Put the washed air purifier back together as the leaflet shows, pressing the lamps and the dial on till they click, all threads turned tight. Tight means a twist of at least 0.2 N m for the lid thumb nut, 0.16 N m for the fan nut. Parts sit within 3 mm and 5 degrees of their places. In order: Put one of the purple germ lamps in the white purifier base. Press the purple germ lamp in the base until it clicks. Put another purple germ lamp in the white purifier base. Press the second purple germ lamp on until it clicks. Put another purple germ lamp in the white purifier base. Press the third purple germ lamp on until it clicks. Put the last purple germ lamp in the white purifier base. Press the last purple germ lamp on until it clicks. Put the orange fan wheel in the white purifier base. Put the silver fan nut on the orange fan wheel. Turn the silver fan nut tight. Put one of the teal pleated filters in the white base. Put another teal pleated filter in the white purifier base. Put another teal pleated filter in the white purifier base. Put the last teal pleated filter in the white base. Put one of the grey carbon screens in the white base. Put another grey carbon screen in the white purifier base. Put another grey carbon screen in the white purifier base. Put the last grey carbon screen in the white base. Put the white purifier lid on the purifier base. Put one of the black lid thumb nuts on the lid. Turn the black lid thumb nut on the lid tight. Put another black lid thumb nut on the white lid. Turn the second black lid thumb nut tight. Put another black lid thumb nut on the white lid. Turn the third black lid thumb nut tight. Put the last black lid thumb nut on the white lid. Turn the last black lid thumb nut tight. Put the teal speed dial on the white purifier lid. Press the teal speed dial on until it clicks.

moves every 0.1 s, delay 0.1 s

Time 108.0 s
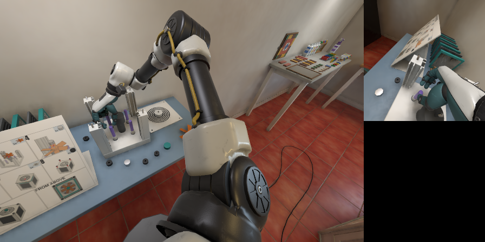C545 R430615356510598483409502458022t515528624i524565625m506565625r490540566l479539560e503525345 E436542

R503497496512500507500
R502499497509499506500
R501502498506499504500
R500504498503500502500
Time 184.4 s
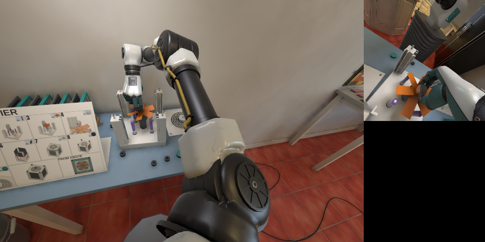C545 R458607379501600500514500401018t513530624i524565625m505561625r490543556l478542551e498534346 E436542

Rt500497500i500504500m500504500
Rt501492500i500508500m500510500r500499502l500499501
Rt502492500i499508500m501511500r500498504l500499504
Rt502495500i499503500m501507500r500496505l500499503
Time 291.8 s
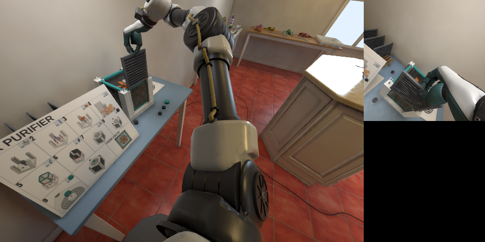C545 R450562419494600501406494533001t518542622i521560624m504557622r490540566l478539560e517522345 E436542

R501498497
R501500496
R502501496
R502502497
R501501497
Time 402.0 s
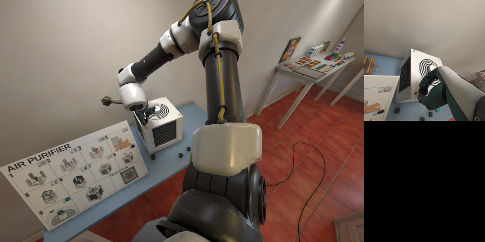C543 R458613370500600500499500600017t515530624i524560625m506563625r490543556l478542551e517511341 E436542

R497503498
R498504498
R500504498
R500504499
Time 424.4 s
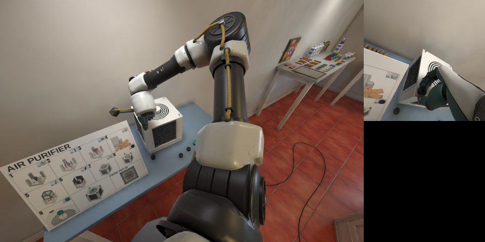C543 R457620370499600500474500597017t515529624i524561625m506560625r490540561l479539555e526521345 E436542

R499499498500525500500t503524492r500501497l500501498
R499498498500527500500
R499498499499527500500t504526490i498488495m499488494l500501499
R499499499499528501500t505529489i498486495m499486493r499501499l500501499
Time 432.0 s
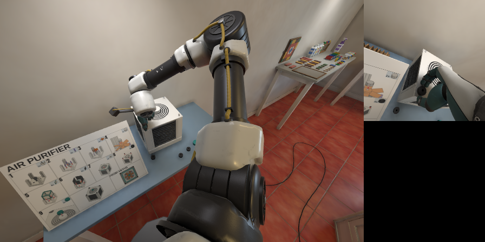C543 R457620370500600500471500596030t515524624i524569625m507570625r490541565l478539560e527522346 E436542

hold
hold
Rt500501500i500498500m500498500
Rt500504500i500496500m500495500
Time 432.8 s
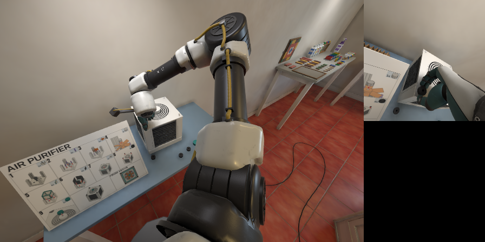C543 R457620370500600500471500596023t515527624i524565625m507565625r490541566l479539560e528522346 E436542

Ri500495500m500499500
Ri500495500
Rt501509498i499497499m499495498
Rt501519495i498493497m499490496r500500497l500500497
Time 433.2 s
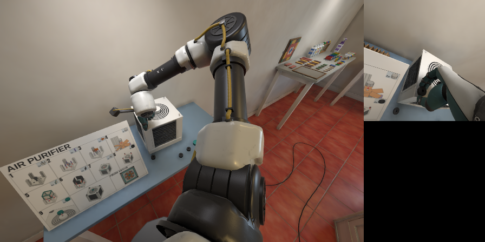C543 R457620370500600500471500596021t515525624i524561626m507562626r490541566l479539560e528522346 E436542

Rt502527491i498489495m499487494
Rt502520494i499490496m500490496r500500497l501500497
Rr500500497l501501498
R500498499500504500500l501501498
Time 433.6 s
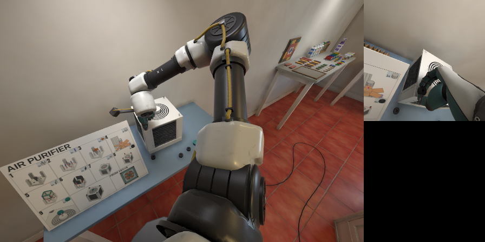C543 R457620370500600500471500596017t515528624i524561625m506561625r490541562l479539556e528522346 E436542

R500498499500510500500i498491497r500500497l500500498
R499499499500518500500l500500498
R499499498500524500500r500501497l500500498
R499498498500527500500t502520494l500501498
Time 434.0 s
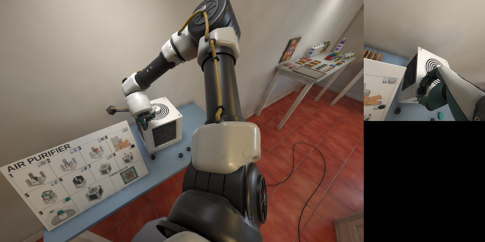C543 R457620370500600500490500600017t515528624i524561625m507560625r490541559l479540554e517515344 E436542

R499498499500528500500t503523492i498489496m499488494r500501498l500501498
R500499499500528500500t503526491i498488496m499487494r499501498
R500498499500528500500t504528490i498487495m499486493l500501499
R499498499500520500500r499501499
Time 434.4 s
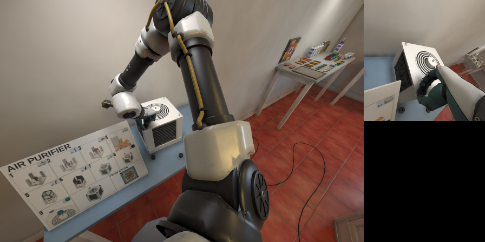C543 R458620370500600500532500595017t514528624i524561625m507560625r490542557l478541552e499509338 E436542

hold
Rt505527490
hold
Rt505525491i497489496m498487494
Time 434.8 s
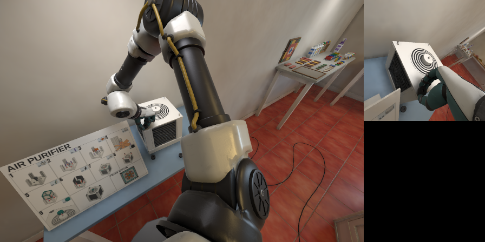C543 R457620370500600500543500590017t514529624i524560625m507561625r489543556l478542551e494509337 E436542

Rt502511497i499495498m499494497
Rt500499500i501500500m501500500
Rt500497500i501502500m501503500
Rt500496500i500504500m501504500
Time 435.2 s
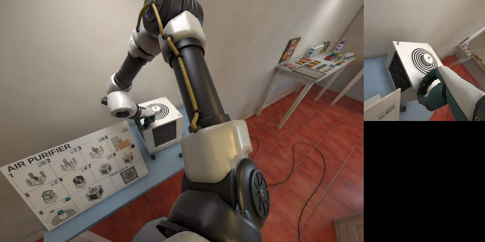C543 R457620370500600500543499590020t514527624i525562625m507562625r489543556l478542551e494509337 E436542

Rt500495500i499507500m500508500r500498502l500499501
Rt501497500r500498506l500500503
Rt501499500m499504500r500500505l500499503
Rt501501500m499500500r500500503l501497504
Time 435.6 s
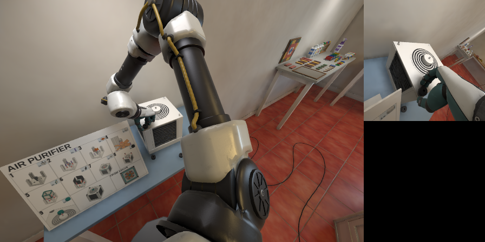C543 R457620370500600500543500590031t514523624i524568625m507570625r490541560l478541553e494509337 E436542

R502498499500486500500r500500502l501498505
R501498499500466500500i500501500r500500502
R501498498500461500500r500500502
R501499498500467500500r500500502l500500502
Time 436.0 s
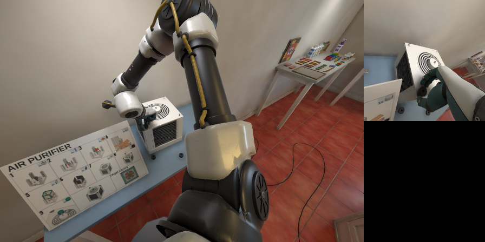C543 R458620370500600500513500599031t515524624i524569625m506570625r490541563l478539558e502510339 E436542

R500499498500471500500r500500502
R499498498500476500500
R499498498500485500500r500499501
hold
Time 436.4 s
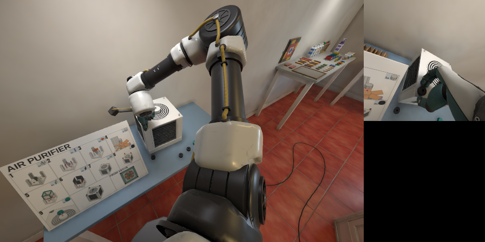C543 R457620370500600499473501596031t515524624i524570625m506570625r490541565l478539560e524519345 E436542

hold
R499499499
hold
Rt500504500i500496500m500495500
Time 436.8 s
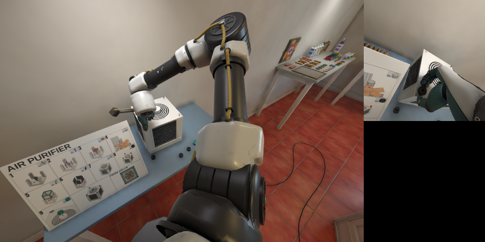C543 R458620370500600500471501596031t515524624i524570625m506570625r490540566l478539560e528522346 E436542

hold
Ri500496501m500495500
Rt500498500i500496500m500495500
Rt500498500i500495500m500495500
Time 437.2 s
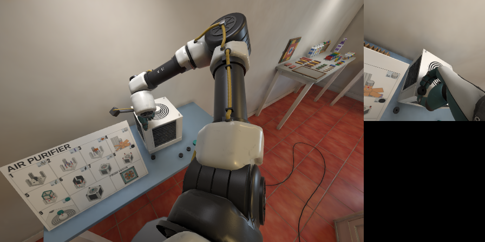C543 R457620370500600499471501596023t515526624i524566626m506564625r490540566l478539560e528523346 E436542

Ri500494500m500495500
Ri500495500m500500499
Rt500502500i499499499m500498499
Rt501513497i498494497m500493497r500500499l501500498
Rt502523493i498490496m499488495r500500497
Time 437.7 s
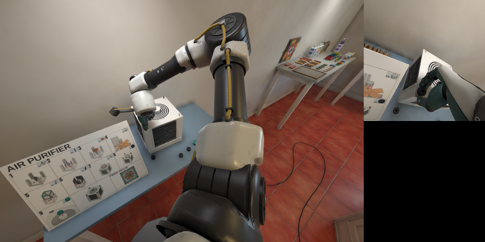C543 R457620370500600500471500596022t515525624i524561626m506562625r490540566l478539560e528522346 E436542

Rt502520494l501501497
Ri498489497r500500497
R500498498500502500500r500500497l501501497
R500498498500507500500t502519494m500489495
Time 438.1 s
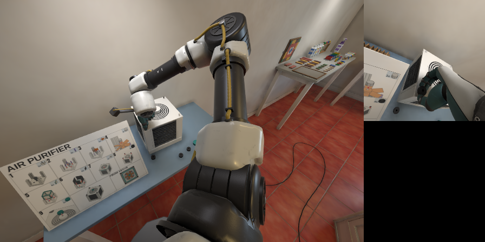C543 R458620370500600500471501596017t515528624i524561625m505560625r490540563l479540557e528522346 E436542

R500498498500512500500t502521494i498488496m500488495r500500497l500500498
R499498498501520500500t502524492i498487495m500487494r500501497l500500498
R499498498501526500500t502526491i498486494m500486493l500500498
R499498498500528500500t502527490m500485493r500501498l500501498
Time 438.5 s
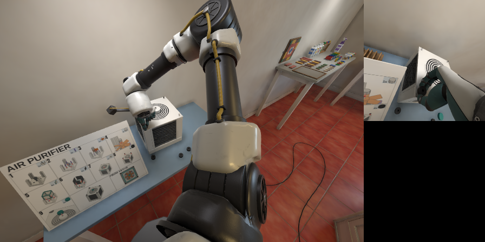C543 R457620370500600500489500599017t515528624i524560625m505560625r490540559l479540554e515514343 E436542

R500498498500528500500r500501498l500501498
R501498498500528500500t506526490
R500498498500525500500m499484492r500501499l500501499
R500498498499514500500
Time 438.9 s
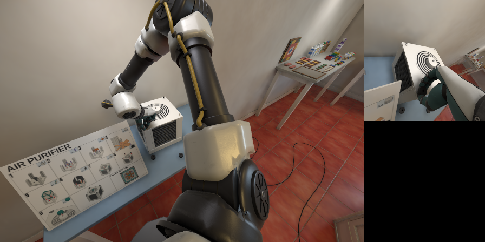C543 R458620370500600500531500595016t512529623i524559625m506561625r490541557l478541552e497509338 E436542

hold
R500498499500501500500
hold
Rt507526491r500501499
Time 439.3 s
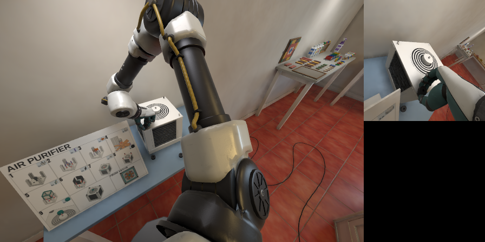C543 R457620370500600500543500590016t512529623i524559625m506561625r490542556l478542551e494509337 E436542

Rt505518495i498491497m500488495
Rt502505499i499497499m500496499r499500500
Rt500499500i500501500m500501500r500499501
Rt500497500i500504500m500503500
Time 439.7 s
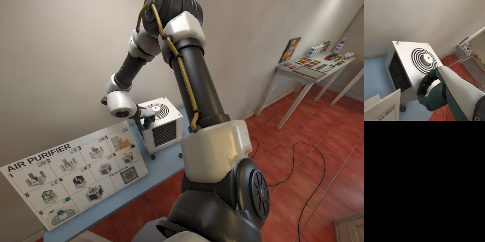C543 R457620370501600500544500590017t512528624i525560625m506561626r490543556l478542551e494509337 E436542

Rt500495500i500507500m500506500
Rt502494500i499509500m500508499r500499502l500500503
Rt502498500i499506500r500499506l501498505
Rm500502500r500499505l501497504
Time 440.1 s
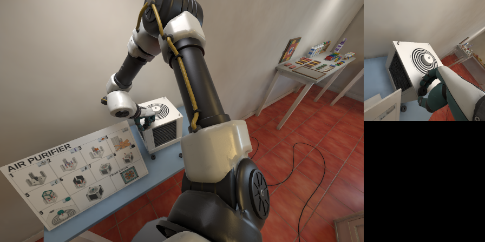C543 R457620370500600500543500590029t513523624i524567625m506568626r490541557l478542552e494509337 E436542

R501498499500495500500l501498504
R501498499500477500500r500500502l500499504
R501498499500462500500t501501501r500500502l500500503
R501498498500462501500r500500502
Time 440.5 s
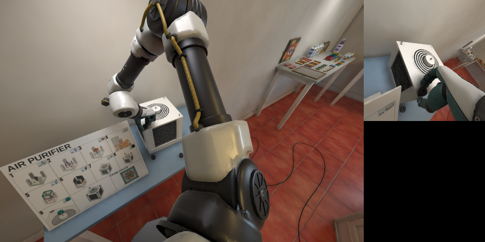C543 R458620370501600500530500595031t514523624i524570625m506570626r490540562l479539558e499509338 E436542

R501498498500469501500r500500502
R500498498500472500500r500500502
R499499498501479500500
R499499499501490500500
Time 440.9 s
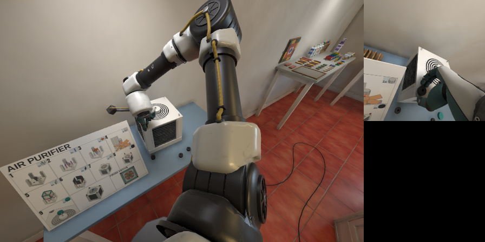C543 R457620370500600499480501598030t515524625i524570625m506570626r490540565l478539559e521518345 E436542

hold
hold
hold
hold
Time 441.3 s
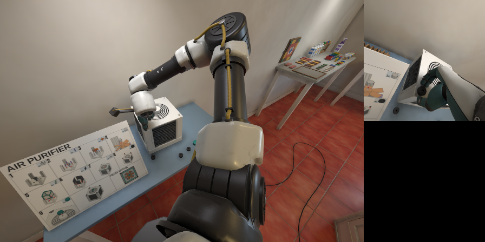C543 R457620370500600500471500596030t515524625i524570625m506570626r490540566l478539559e527522346 E436542

R500499499t500506500i500497501m500494500
hold
Rt500506500i500496500m500494500
Rt500500499i500494500m500494500
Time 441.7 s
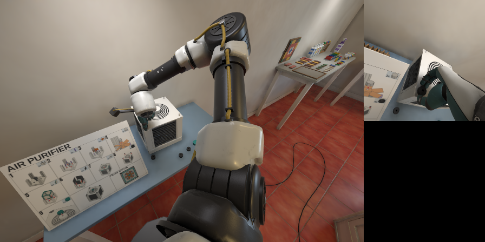C543 R457620370500600500472500596024t515527625i524568626m506565626r490540566l478539559e527522346 E436542

Ri500494500m500494500
Ri500494500m500499500
Rt501508499i499498499m500497498
Rt502521495i499494497m500492496r500500498l501500498
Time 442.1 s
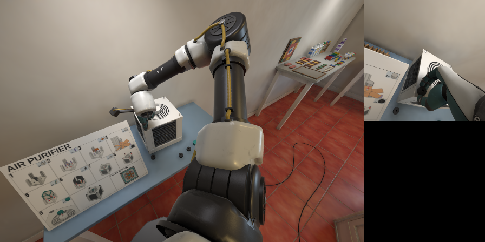C543 R457620370500600500472500596020t515526624i524562626m506561626r490540566l478539559e527522346 E436542

Rt502524493i498492496m500490495r500500497
Ri499491497l501500497
Ri498489497m499489495r500500497
Rr500500497l500500498
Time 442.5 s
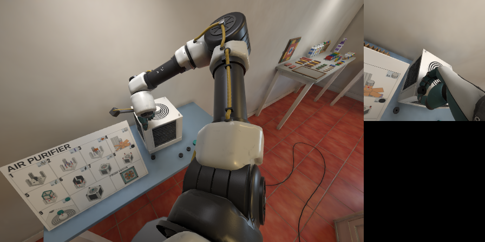C543 R457620370500600500472500596017t515530624i524563625m507561625r490540563l479539557e527522346 E436542

R499498499500501500500i498490497r500500497l500500498
R499498499500506500500
R500498499500512500500r500500497l500501498
R499498499500519500500t503523492i498489496l500501498
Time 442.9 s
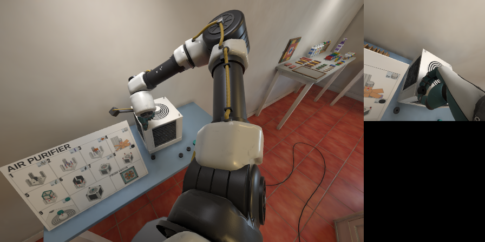C543 R457620370500600500475500597017t515530624i524562625m506560625r490540560l479539554e524520345 E436542

R499498499500525500500t503526491i498488496m500488495r500501498l500501498
R499498499501528500500t503523492i498489496m500490495l500501498
R500498499500528500500t504526491i498488496m500488495r499501499
R500498499500528500500t506528489i498487495m499486494r499501499l500501499
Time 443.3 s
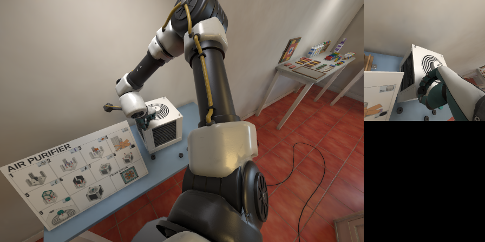C543 R457620370500600500509500600016t513530624i524562625m506561625r491541557l479541552e506510340 E436542

R500498499500527500500t507529488i497486495m499485493
R500498499500517500500i497487495r500501499
Rt508529488r500502499
hold
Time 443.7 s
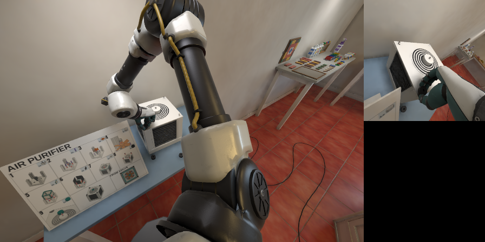C543 R458620370500600500543500591015t511531624i524561625m506561625r490542556l478541551e495509337 E436542

hold
Rt505515496i499493498m500492497
Rt499500500i500499500m500499500r500499500
Rt500498500i500502500m500502500
Rt500496500i500504500m500504500
Rt502494500i500508500m500508500r500499502l500499501
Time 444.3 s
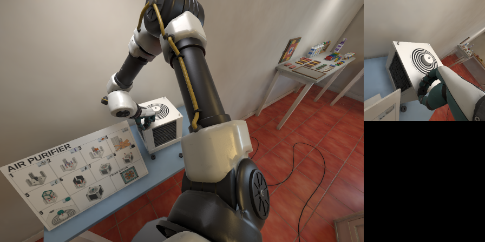C543 R457620370500600500543500590019t511528624i524562625m506562626r490542556l478542551e494509337 E436542

Rt503495500m500508499r500497503l501497503
Rt503498500i500504500m500505499r500499506l501498505
Rm501501500r500499504l500499503
R501498499500489500500r500500503l500500502
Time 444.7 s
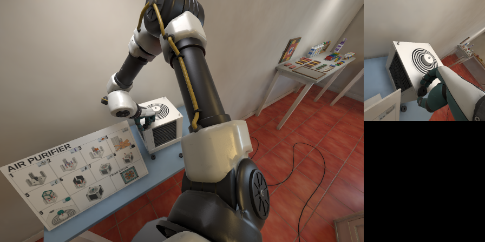C543 R457620370500600500543500590032t513523624i524570625m506570625r490540560l479539554e495509337 E436542

R501498499500470500500t501501500r500500502l500500502
R501498498500461500500r500500502
R501499498500465500500r500500502l501500502
R500499499501471500500r500500502l501500502
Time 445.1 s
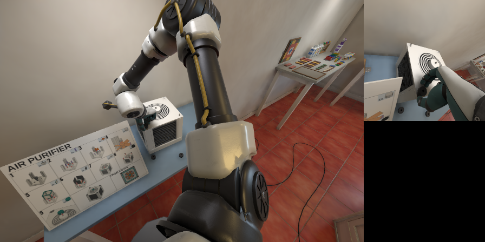C543 R458620370500600499509501600031t515524624i524570625m507570626r490540563l478539557e507511341 E436542

R500498499501474500500r500500502
R499498498500483500500l500500502
Rl500500501
hold
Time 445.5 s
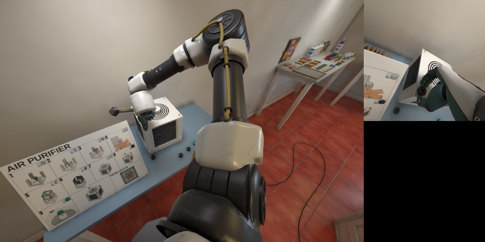C543 R457620370500600500472500596031t515524624i524570625m507570626r490540565l479539559e527522346 E436542

hold
hold
R500499499
Rt500504500i500495500m500494500
